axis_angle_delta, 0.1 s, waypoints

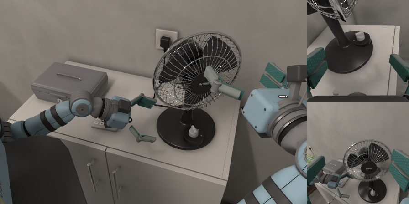R 538 -23 427, 18 98 -7, 96 -19 -20, 120. L 473 201 106, 85 -27 -45, -40 -89 -22, 118. Camera 199 -339 743, 33 66 -68, 90 -44 1

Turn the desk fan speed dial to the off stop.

right position: 0.0 -0.1 0.0; rotation: -0.27 -0.05 -0.96 0.1
left position: -0.6 0.6 0.4; rotation: 0.26 0.69 -0.68 0.3; gripper: 12.0
